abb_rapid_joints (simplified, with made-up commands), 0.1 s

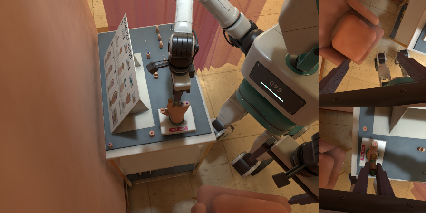R joints -34 144 56 98 -47 90 77, 415 -196 1005, 0 0 -100, -48 -88 0, 17. L joints 152 34 -122 91 139 -99 47, 395 194 1076, 0 0 -100, 0 -100 0, 128. Torso joints 217. Base. Camera 709 115 1742, -26 -37 -89, -80 60 -1
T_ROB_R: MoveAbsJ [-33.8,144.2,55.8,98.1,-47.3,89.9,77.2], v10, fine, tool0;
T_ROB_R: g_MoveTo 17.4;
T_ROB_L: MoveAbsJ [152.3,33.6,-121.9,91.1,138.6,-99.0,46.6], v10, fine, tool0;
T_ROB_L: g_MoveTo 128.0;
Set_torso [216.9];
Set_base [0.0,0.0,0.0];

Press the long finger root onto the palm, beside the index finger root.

T_ROB_R: MoveAbsJ [-36.7,142.6,57.8,100.1,-49.8,89.1,79.1], v150, fine, tool0;
T_ROB_R: g_MoveTo 7.1;
Set_base [-0.1,0.0,0.0];
